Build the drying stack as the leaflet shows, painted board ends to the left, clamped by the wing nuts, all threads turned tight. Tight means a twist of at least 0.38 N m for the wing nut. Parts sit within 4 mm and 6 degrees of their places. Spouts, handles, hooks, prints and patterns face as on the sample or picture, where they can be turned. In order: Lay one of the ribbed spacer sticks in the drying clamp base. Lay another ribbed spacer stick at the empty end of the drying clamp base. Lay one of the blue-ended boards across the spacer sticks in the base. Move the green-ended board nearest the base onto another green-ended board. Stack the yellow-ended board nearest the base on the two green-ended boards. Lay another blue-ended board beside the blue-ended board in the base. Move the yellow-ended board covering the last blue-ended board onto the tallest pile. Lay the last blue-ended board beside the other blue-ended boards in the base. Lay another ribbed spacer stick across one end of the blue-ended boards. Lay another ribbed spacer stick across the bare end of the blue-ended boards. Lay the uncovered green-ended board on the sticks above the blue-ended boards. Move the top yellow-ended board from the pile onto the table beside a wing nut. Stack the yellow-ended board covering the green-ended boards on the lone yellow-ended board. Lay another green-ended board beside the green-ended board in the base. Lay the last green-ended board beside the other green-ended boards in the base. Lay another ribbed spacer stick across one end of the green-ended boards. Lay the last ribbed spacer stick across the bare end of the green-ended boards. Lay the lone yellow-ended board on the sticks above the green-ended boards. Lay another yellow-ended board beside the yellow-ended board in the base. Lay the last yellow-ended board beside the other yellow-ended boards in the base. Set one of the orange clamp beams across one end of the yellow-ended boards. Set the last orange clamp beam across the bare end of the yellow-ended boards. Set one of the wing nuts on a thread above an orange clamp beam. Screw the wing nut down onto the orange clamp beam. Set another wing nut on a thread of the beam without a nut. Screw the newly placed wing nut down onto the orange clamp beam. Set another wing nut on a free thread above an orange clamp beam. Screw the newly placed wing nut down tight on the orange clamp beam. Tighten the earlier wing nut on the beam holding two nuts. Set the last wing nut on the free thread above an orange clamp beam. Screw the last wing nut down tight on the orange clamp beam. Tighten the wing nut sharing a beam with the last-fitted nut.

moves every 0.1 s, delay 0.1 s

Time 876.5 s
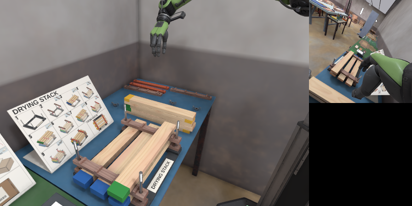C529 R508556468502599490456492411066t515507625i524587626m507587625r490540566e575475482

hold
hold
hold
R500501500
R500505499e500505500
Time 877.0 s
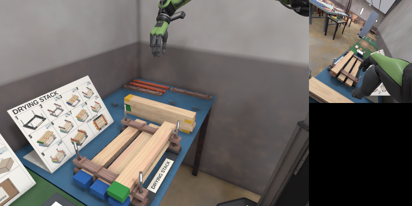C529 R508556467502599490456492411066t515507625i524587626m507587625r490540566e575475481

R500510499e500510500
R500514500e500515500
R499518500e500518500
R500523500e500522500
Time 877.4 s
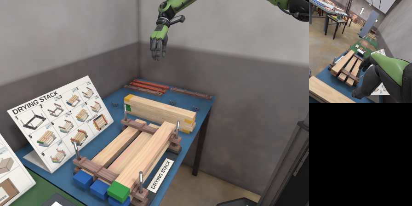C529 R508561467502599490456492411066t515507625i524587626m507587625r490540566e575479481

R500527500e500524500
R500527500e500524500
R499525500e500523500
R499524500e500522500
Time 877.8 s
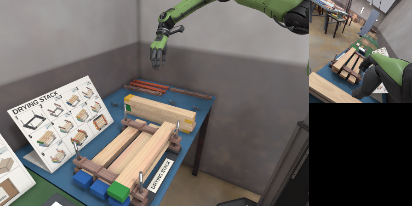C529 R508573467502600490456492411066t515507625i524587626m507587625r490540566e575489482

R499523500e500522500
R499522500e500522500
R499522500e500522500
R499522500e500522500
